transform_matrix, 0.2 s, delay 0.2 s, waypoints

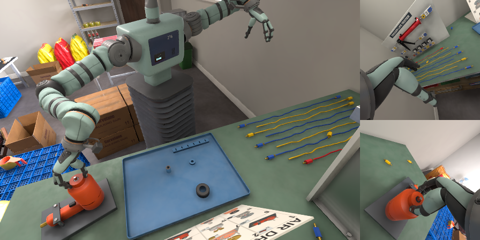R 380 -611 155, 1 0 -100, -9 -100 0, 33, tips 12 17 104, 21 61 105, 5 63 105. L 455 233 362, 0 0 -100, -100 0 0, 81, tips 13 10 103, 18 -89 104, 3 -90 105. Base. Camera 846 -544 609, -61 47 -64, 67 73 -10
right matrix: 0.996 -0.089 0.014 0.380 -0.089 -0.996 -0.001 -0.611 0.014 0.000 -1.000 0.155; gripper: 0.033; thumb: 0.012 0.017 0.104; index: 0.021 0.061 0.105; middle: 0.005 0.063 0.105
left matrix: 0.002 -1.000 -0.001 0.455 -1.000 -0.002 0.003 0.233 -0.003 0.001 -1.000 0.362; gripper: 0.081; thumb: 0.013 0.010 0.103; index: 0.018 -0.089 0.104; middle: 0.003 -0.090 0.105
base: 0.000 0.000 0.000

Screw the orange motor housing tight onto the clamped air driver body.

right matrix: 0.970 -0.244 0.003 0.380 -0.244 -0.970 -0.003 -0.610 0.004 0.002 -1.000 0.154; gripper: 0.018; thumb: 0.015 0.026 0.102; index: 0.019 0.054 0.104; middle: 0.005 0.056 0.103
left matrix: 0.001 -1.000 -0.002 0.455 -1.000 -0.001 -0.001 0.234 0.001 0.002 -1.000 0.362
base: 0.000 0.001 0.001
